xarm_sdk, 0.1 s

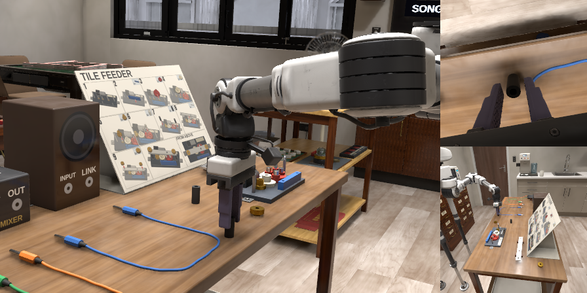R 577 108 36, -1 1 -100, 8 100 1, 30. Base. Camera 275 961 373, 35 -91 -22, -93 -37 5
arm.set_servo_cartesian([576.8, 108.2, 35.7, 179.6, -0.4, 175.2])
arm.set_gripper_position(230)
base.move(0.0, 0.0, 0.0)

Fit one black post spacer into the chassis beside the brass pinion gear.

arm.set_servo_cartesian([576.8, 108.0, 34.1, 179.6, -0.4, 175.2])
arm.set_gripper_position(0)
